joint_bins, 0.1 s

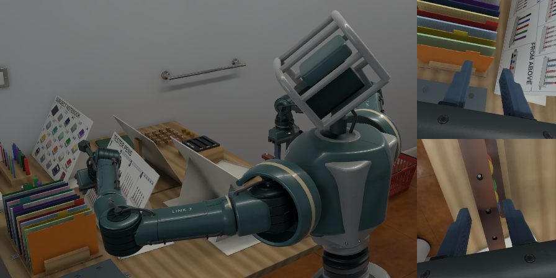R joints 106 67 -122 80 -80 75 25, 467 -477 183, -2 1 -100, 26 97 0, 40. L joints 80 50 -77 89 67 -52 -156, 651 243 290, 68 -23 -70, -31 -95 1, 35. Torso joints 490. Base. Camera -472 1038 994, 60 -70 -38, -76 -65 -1

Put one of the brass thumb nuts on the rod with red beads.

134 141 129 146 121 134 125 87 128 128 128 128 128 128 128 80 128 128 128 128
